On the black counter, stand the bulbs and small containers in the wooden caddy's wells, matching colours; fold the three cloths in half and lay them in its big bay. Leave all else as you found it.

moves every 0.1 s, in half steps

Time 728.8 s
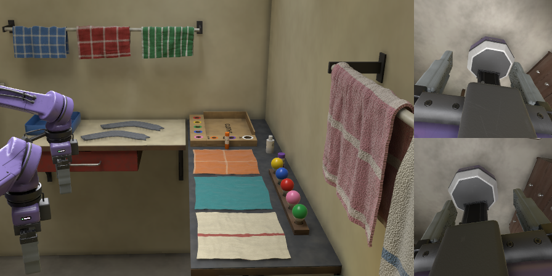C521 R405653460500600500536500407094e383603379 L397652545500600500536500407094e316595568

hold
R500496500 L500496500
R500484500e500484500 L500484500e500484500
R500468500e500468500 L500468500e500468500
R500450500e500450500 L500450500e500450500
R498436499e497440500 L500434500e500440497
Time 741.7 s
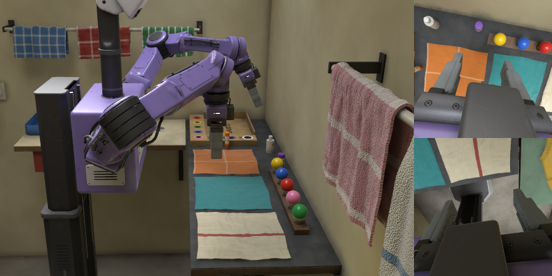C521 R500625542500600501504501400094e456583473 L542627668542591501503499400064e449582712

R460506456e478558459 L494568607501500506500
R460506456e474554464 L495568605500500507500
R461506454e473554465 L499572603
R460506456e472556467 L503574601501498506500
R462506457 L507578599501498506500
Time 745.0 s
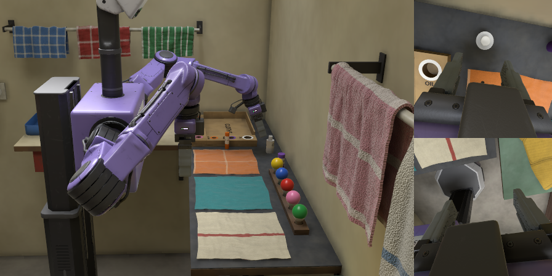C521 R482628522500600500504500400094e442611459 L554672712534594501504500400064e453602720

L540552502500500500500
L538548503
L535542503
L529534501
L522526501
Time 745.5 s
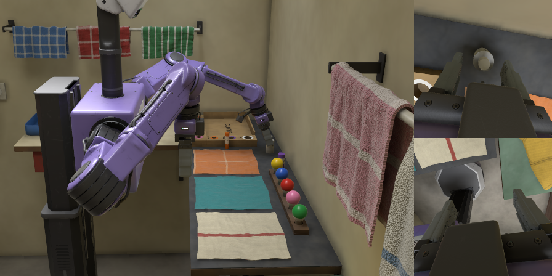C521 R482628522500600500504500400094e442611459 L561682713534594501504500400064e463603715

hold
hold
hold
hold
L500500500500500500496
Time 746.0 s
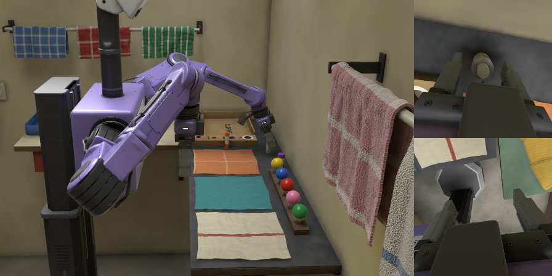C521 R482628522500600500504500400094e442611459 L562684713534594501504500400064e465603714

hold
L500500500500500500496
hold
L500500500500500500496
hold
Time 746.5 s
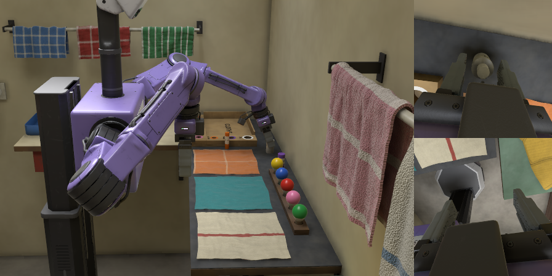C521 R482628522500600500504500400094e442611459 L562684713534594501504500400052e465603714

L500500500500500500496
hold
L500500500500500500496
hold
L500500500500500500496
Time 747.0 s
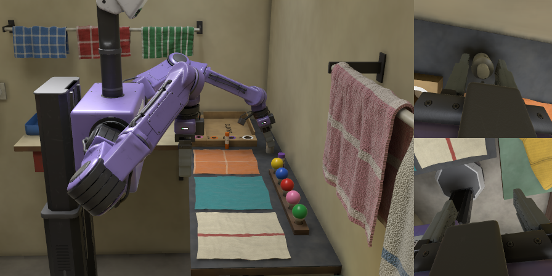C521 R482628522500600500504500400094e442611459 L562684713534594501504500400040e465603714

hold
L500500500500500500496
hold
L500500500500500500496
hold
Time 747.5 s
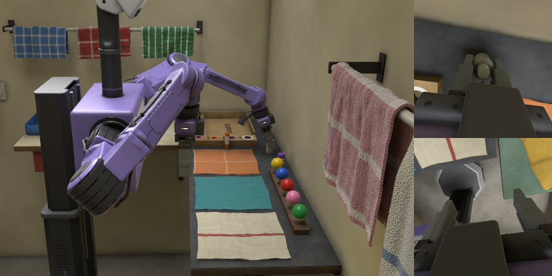C521 R482628522500600500504500400094e442611459 L562684713534594501504500400031e465603714

L500500500500500500496
hold
L500498500500500500496
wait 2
L500488500
L498474499
L498454499
L497438500
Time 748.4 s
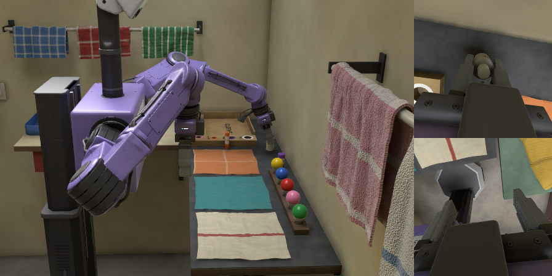C521 R482628522500600500504500400094e442611459 L562680713534594501504500400031e464602714

L495428506
L491428513e473488510
L477442528
R500500500 L465462541
L455480551
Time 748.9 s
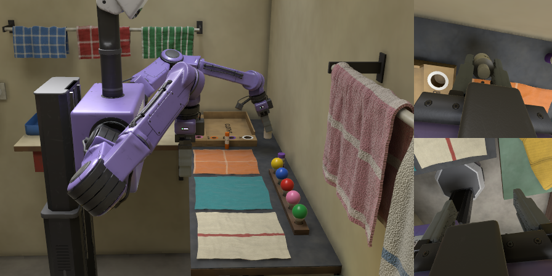C521 R482628522500600500504500400094e442611459 L560669716534594501504500400031e459600717

L450492558
L449498559
L449500559
L449500559
L449500559
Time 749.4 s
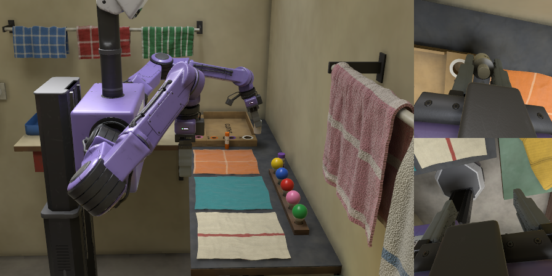C521 R482628522500600500504500400094e442611459 L549667729534594501504500400031e448604722

L447504558
L451508556
L461522543
L476534529
L488538513
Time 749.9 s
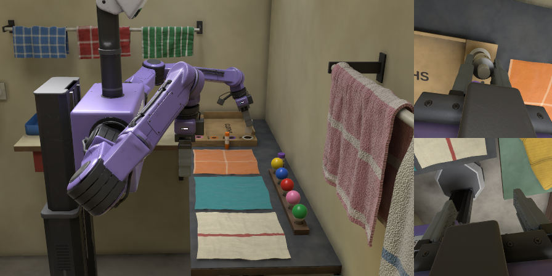C521 R482628522500600500504500400094e442611459 L541671738534594501504500400031e440611725

L496534505
L499522502
hold
hold
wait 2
L500502500
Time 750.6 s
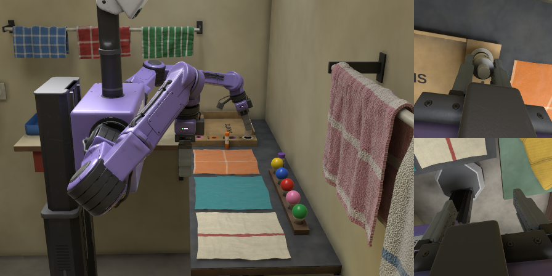C521 R482628522500600500504500400094e442611459 L541675738534594501504500400031e440612725

L500504500
L500506500
L500508500
L500508500
L500508500
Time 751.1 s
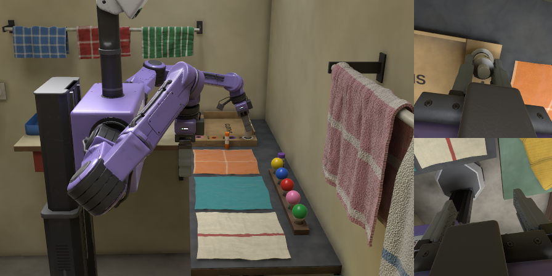C521 R482628522500600500504500400094e442611459 L541676738534594501504500400031e440612725

L500508500
L500508500
L498510499
L498510499
L498510499
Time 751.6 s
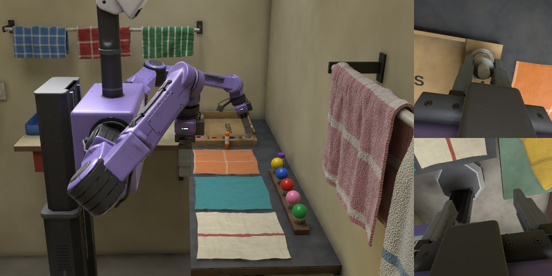C521 R482628522500600500504500400094e442611459 L541678738534594501504500400031e441612725

L500508500
L500508500
L500508500
L500508500
L500508500
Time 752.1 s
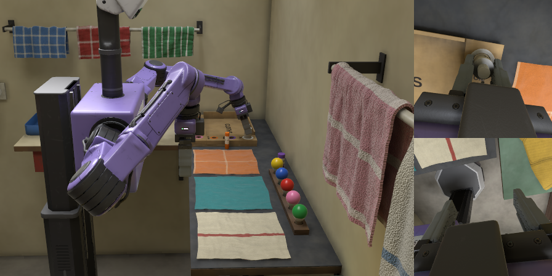C521 R482628522500600500504500400094e442611459 L541680738534594501504500400031e441612725

L500508500
L500508500
L500508500
L500508500
L500508500
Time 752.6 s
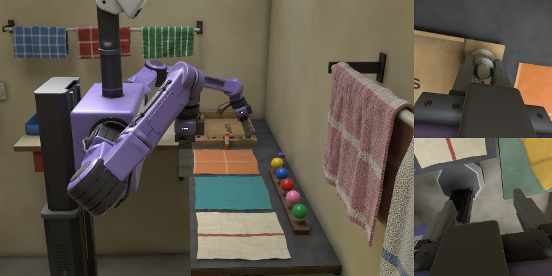C521 R482628522500600500504500400094e442611459 L541681738534594501504500400031e441612725

L500508500
L500508500
hold
hold
L500500500
hold
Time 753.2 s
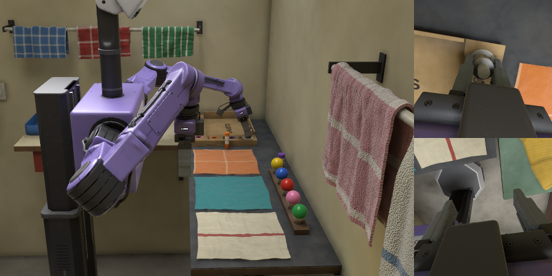C521 R482628522500600500504500400094e442611459 L541682738534594501504500400031e441612725

hold
hold
hold
hold
L500500500500500500521
hold
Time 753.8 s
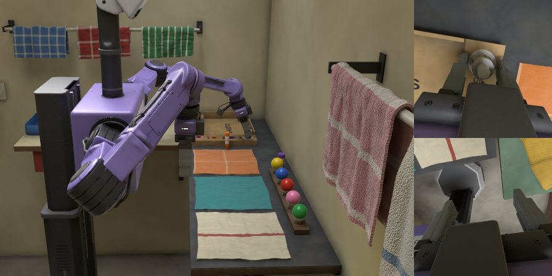C521 R482628522500600500504500400094e442611459 L541682738534594501504500400052e441612725

hold
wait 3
L497482498
L493460500
L488428499
L484406495
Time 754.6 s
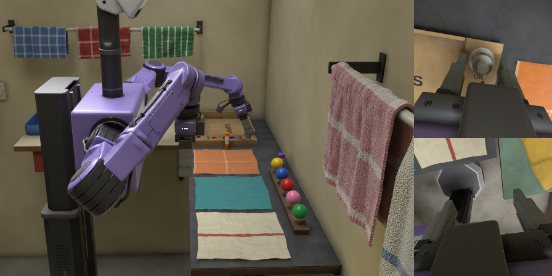C521 R482628522500600500504500400094e442611459 L540677738534594501504500400052e439612725

L485398479
L490404456
L500432426
L511460401500500500500
L517482386
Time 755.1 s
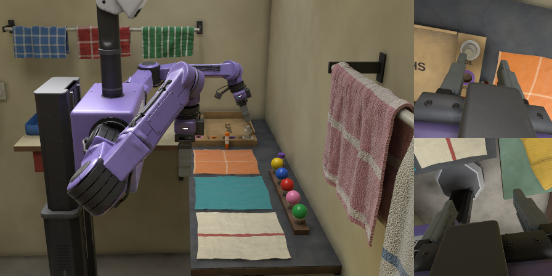C521 R482628522500600500504500400094e442611459 L539661729534594501504500400052e436613726

L520494381
L520496378
L520498378
L521500377e543452482
L521502377
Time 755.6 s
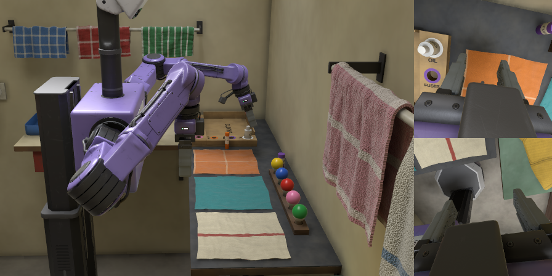C521 R482628522500600500504500400094e442611459 L543660706534594502504501400052e442604724

L527506378
L532514382
L540526388
L545536394e584464450
L547542408e582474449
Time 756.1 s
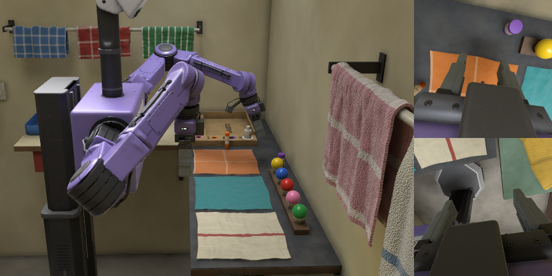C521 R482628522500600500504500400094e442611459 L549663683534594502504501400052e456593716

L547540423e574486453
L538534441498500499500
L530526455
L517518473
L509508487
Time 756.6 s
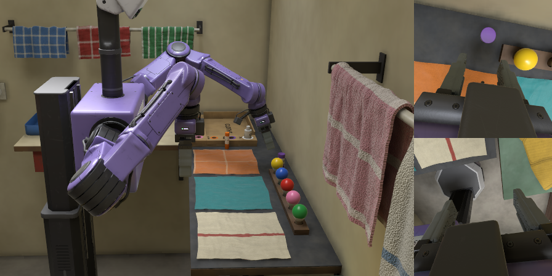C521 R482628522500600500504500400094e442611459 L556669671534594502504500400052e467591708

hold
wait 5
L499500502
hold
hold
L507506500
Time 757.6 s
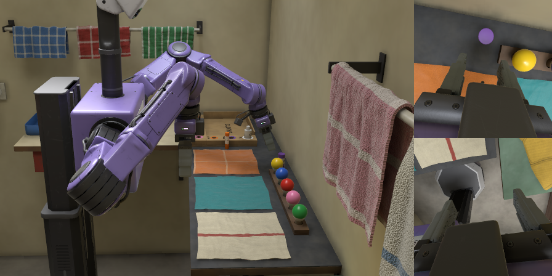C521 R482628522500600500504500400094e442611459 L556670671534594501504500400052e468591708

L514514501
L526528502
L533536502
L539542501
L540544502
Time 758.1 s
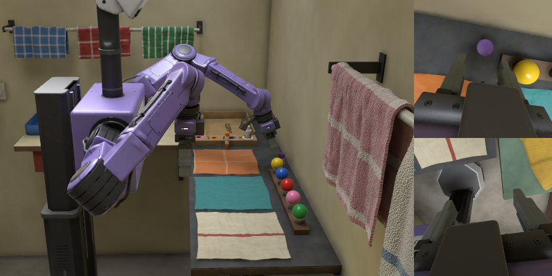C521 R482628522500600500504500400094e442611459 L562676671534594501504500400052e472593705

L538542503
L533536502
L526528502
L519520501
L512514501
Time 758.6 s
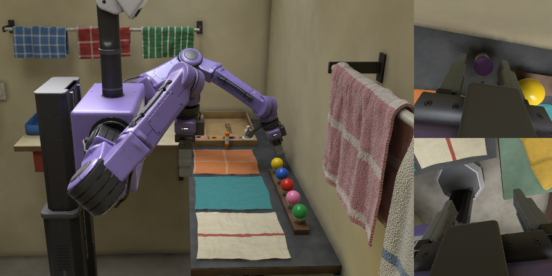C521 R482628522500600500504500400094e442611459 L567682671534594501504500400052e478597701

L507506500
hold
hold
hold
L500500500500500500496
hold
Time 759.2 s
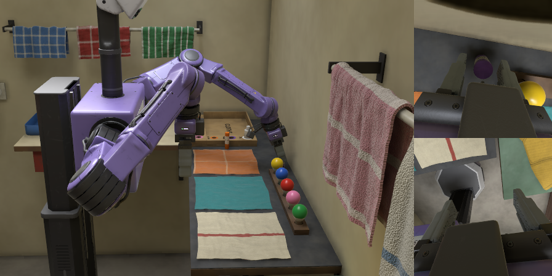C521 R482628522500600500504500400094e442611459 L568683671534594501504500400049e479597701

L500500500500500500496
hold
L500500500500500500496
hold
L500500500500500500496
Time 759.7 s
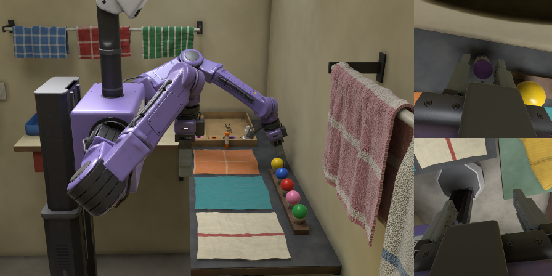C521 R482628522500600500504500400094e442611459 L568683671534594501504500400041e479597701

hold
L500500500500500500496
hold
L498500499500500500496
hold
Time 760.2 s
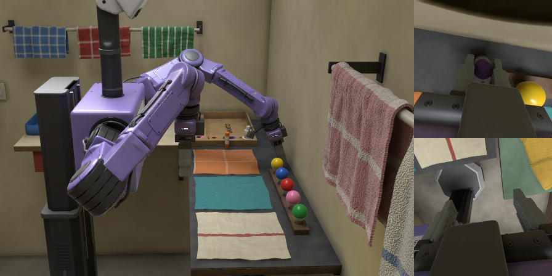C521 R482628522500600500504500400094e442611459 L568683671534594501504500400029e479597701

L500500500500500500496
hold
L499498502500500500496
hold
hold
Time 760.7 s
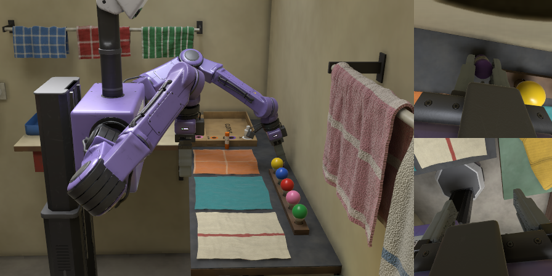C521 R482628522500600500504500400094e442611459 L568683671534594501504500400027e479597701

L500500500
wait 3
L497482500e496500505
L496460499e488492509
L493430500
L489408502
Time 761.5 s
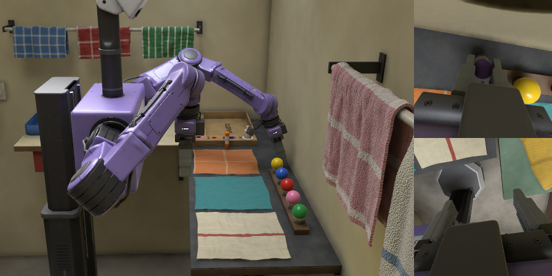C521 R482628522500600500504500400094e442611459 L568678671534594501504500400027e477596702

L485394507
L478392516e457468521
L466410540
L452434562
L441462583
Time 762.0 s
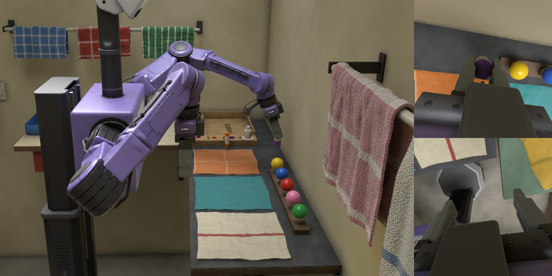C521 R482628522500600500504500400094e442611459 L563660676535594501504500400027e468590707

L436482594
L433494598
L435498599e416546557
L435500599e418558554
L434500600
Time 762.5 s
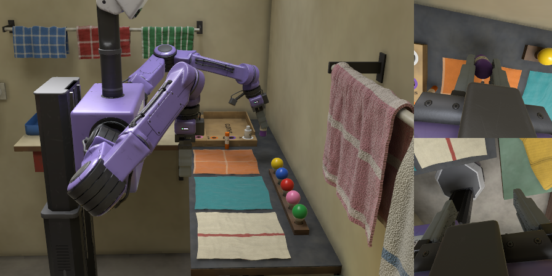C521 R482628522500600500504500400094e442611459 L551657694535594501504500400027e452597719

L434500600502500501500
L434500600
L433500598
L433502598
L435500599
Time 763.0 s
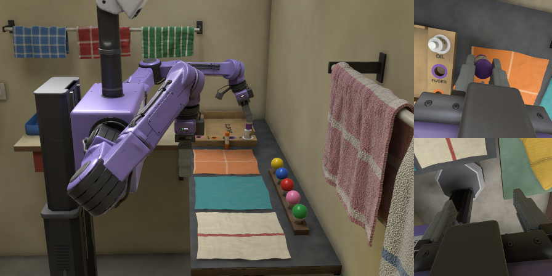C521 R482628522500600500504500400094e442611459 L538656714535594501504500400027e436612726

L434500600
L434502600e450586501
L435508599
L445532586
L455558569
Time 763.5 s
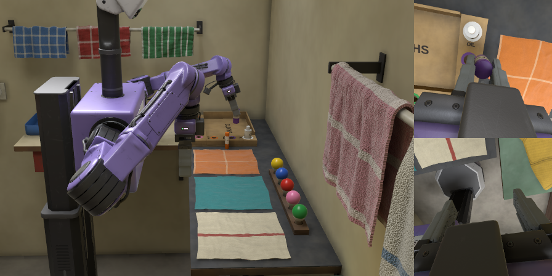C521 R482628522500600500504500400094e442611459 L526657732535594501504500400027e426629726

L471578543
L486584522
L494572508
L499558502
L500534500
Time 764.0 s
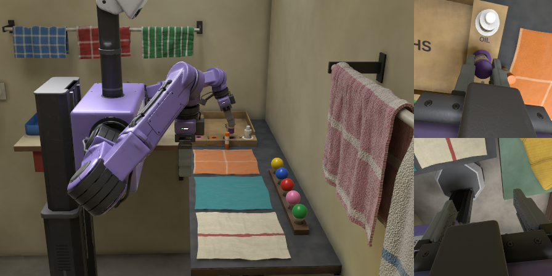C521 R482628522500600500504500400094e442611459 L523671738534594501504500400027e422636725

hold
L500506500
hold
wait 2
L498500499
L497504498
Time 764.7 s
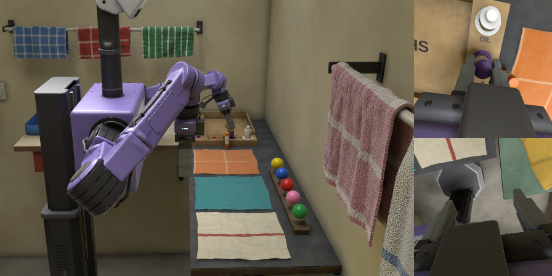C521 R482628522500600500504500400094e442611459 L523674738534594501504500400027e422636725

L498506496
L498508496
L500508497
L500510500
L500510500
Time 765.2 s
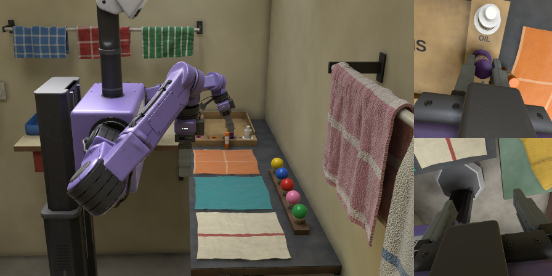C521 R482628522500600500504500400094e442611459 L522675737534594502504500400027e421637725

L500510500
L500510500
L500510500
L500510500
L500508500
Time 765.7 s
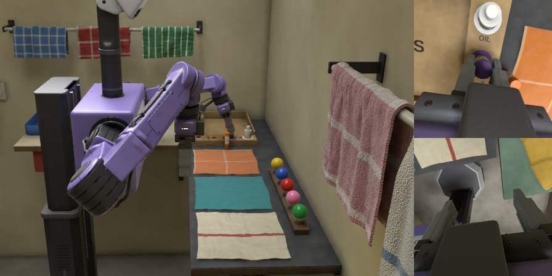C521 R482628522500600500504500400094e442611459 L522677737534594501504500400027e421637724

L500508500
L500508500
L500510500
L500510500
L500510500
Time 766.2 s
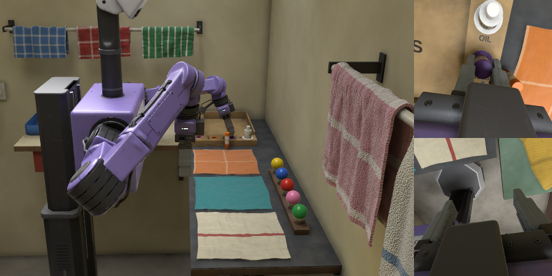C521 R482628522500600500504500400094e442611459 L522679737534594502504500400027e421637724

L498508499
L498508499
L498508499
L500508500
hold
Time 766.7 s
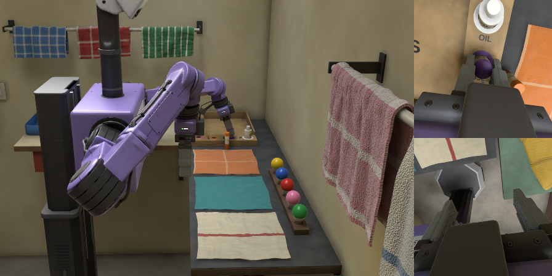C521 R482628522500600500504500400094e442611459 L522681737534594501504500400027e421638724

hold
hold
L500500500500500500513
hold
hold
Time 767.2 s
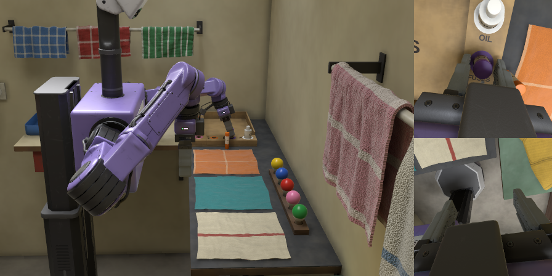C521 R482628522500600500504500400094e442611459 L522681737534594501504500400040e421638724

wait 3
L497490500
L496476499e501506498
L493458500
L491442498
L490434497
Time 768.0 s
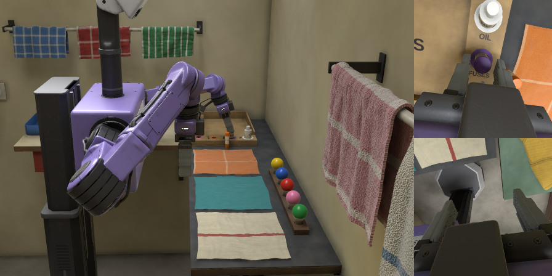C521 R482628522500600500504500400094e442611459 L521676737534594501504500400040e421638724

L486432492
L485442477
L482456460
L480474446
L480490436
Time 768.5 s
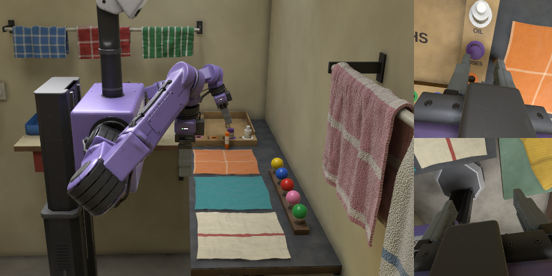C521 R482628522500600500504500400094e442611459 L519666733534594502504500400040e419638724

L483508438e486522492
L487526443
L497546460
L503558475
L507562490
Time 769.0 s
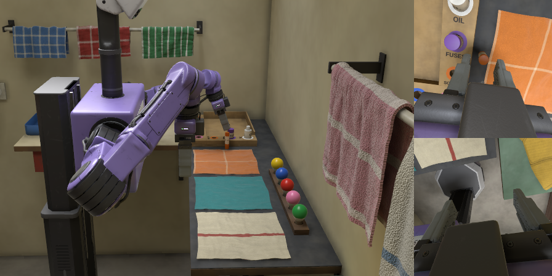C521 R482628522500600500504500400094e442611459 L516670723534594502504500400040e417642723

L507558498
L507546500500502500500
L504534501
L503522500
hold
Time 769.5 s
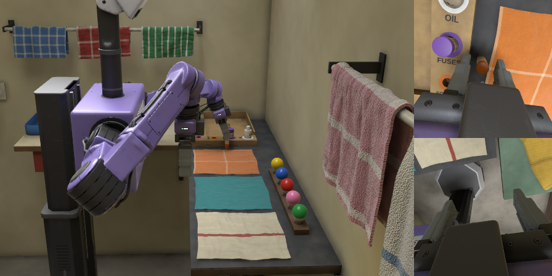C521 R482628522500600500504500400094e442611459 L518679722534594501503500400040e416643722

hold
hold
hold
L500498500500500500496
hold
hold
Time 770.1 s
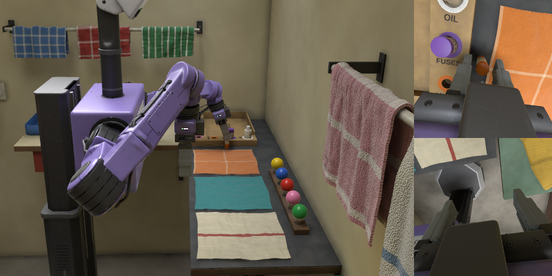C521 R482628522500600500504500400094e442611459 L518680722534594501503500400036e416643722

L500500500500500500496
hold
L500500500500500500496
hold
L500500500500500500496
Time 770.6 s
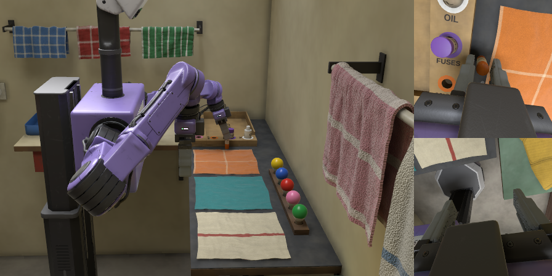C521 R482628522500600500504500400094e442611459 L518680722534594501503500400028e416643722

hold
L500500500500500500496
hold
L500500500500500500496
hold
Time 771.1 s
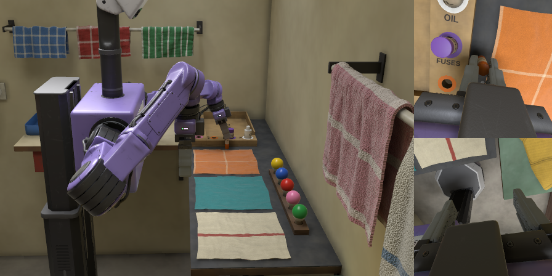C521 R482628522500600500504500400094e442611459 L518680722534594501503500400018e416643722

L500500500500500500496
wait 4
L500488500
L500476500
L500456500e508492503
L500442500498498499500e509490504
L498432503e511486505
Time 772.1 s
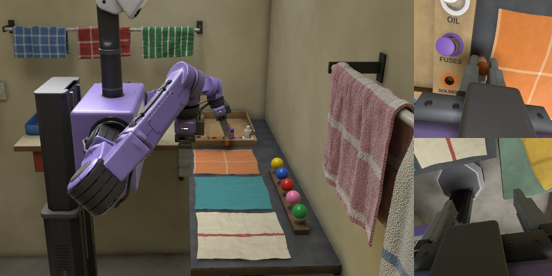C521 R482628522500600500504500400094e442611459 L518675722534594501503500400018e417642723

L490432510e506488505
L478446523
L463464537
L453482547
L449494552
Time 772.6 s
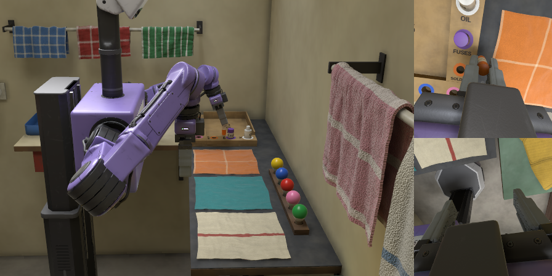C521 R482628522500600500504500400094e442611459 L513665727535594501504499400018e415643722

L448500554
L451508551
L462520539e479532482
L474532525e483530483
L488536513e491526486
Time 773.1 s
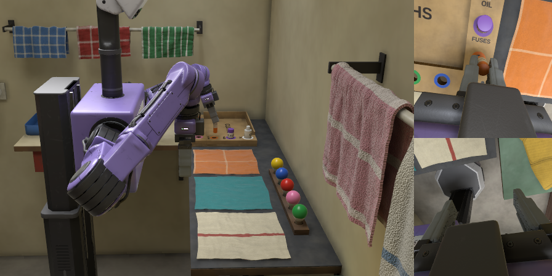C521 R482628522500600500504500400094e442611459 L505667736535594501504499400018e410649719

L496532505
hold
L500510500
hold
hold
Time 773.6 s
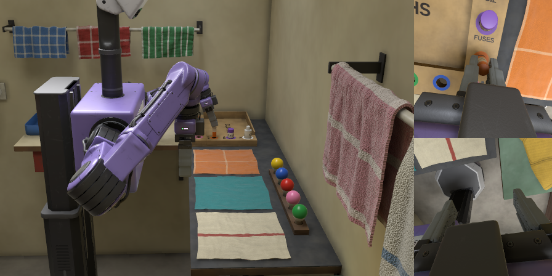C521 R482628522500600500504500400094e442611459 L504671736535594501504499400018e409651717

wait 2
L500502500
L500506500
L500508500
L500508500
L500508500
